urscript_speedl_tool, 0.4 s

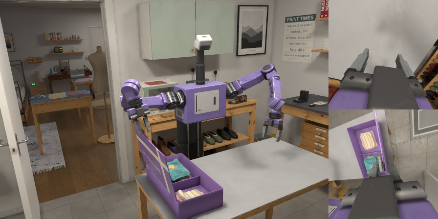R -112 420 1127, 25 96 -15, -90 17 -40, 31. L 633 625 1472, -14 98 -10, -57 0 82, 80. Base. Camera 786, -1 27 96, 100 5 0

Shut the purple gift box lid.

speedl(in_tool([-0.006, -0.001, 0.043, 0.00, 0.00, 0.00]), a=5) # right
rq_move(207) # right
speedl(in_tool([0.000, 0.000, 0.000, 0.00, 0.00, 0.00]), a=5) # left
rq_move(38) # left
set_base([0.000, 0.000, 0.000])
